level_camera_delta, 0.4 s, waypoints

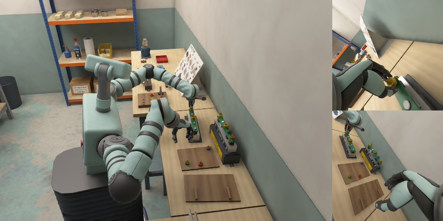R 54 667 802, 0 100 0, 90 0 44, 42, tips 13 12 105, 18 66 105, 3 67 105. L 149 904 1397, 0 100 0, -2 0 -100, 21, tips 13 -22 104, 18 -55 105, 3 -56 105. Base. Camera 1002, -1 55 83, 100 1 0

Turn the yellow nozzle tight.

R500500500500500500501t500499500i500500500m500500500 L500500500500505500483t500493498i499505499m500503499 B500500500
